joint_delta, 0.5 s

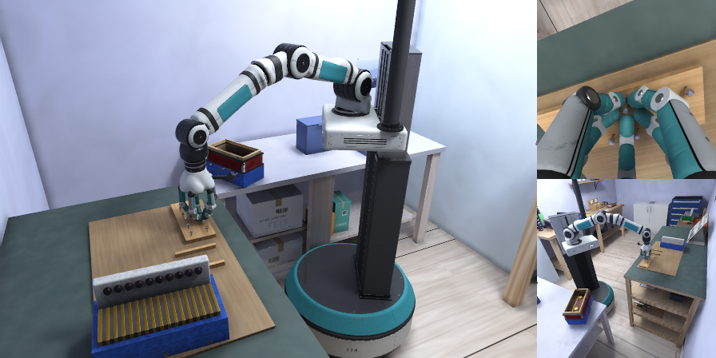R joints -49 63 53 0 64 2, 530 538 890, 0 0 -100, 69 73 0, 16, tips 0 -16 146, 16 -5 147, 10 13 147, -9 13 147, -15 -5 147. Torso joints 693. Base. Camera 217 1541 1510, 10 -89 -44, -99 -10 -1

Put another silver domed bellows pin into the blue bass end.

R499501498500501501484t500509500i492503500m495492500r506492501l509503500 B500500500
